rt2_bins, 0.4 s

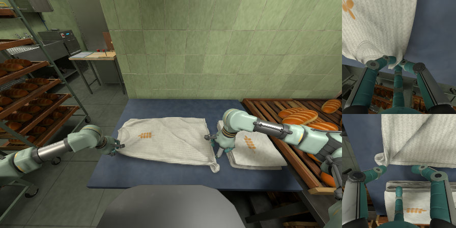R 431 -258 93, -1 0 -100, 86 -50 -1, 63, tips 0 -40 147, 34 19 146, -34 20 147. L 461 329 50, 31 0 -95, -86 -42 -28, 1, tips 0 4 147, 13 -8 147, -4 -5 149. Base. Head 0 42. Camera 109 0 652, 74 0 -67, 0 -100 0

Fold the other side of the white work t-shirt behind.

0 138 130 116 128 128 128 142 128 128 128 128 128 128 128 128 128 128 128 128 128 128 128 225 128 128 128 128 128 128 128 128 128 128 128 128 128 128
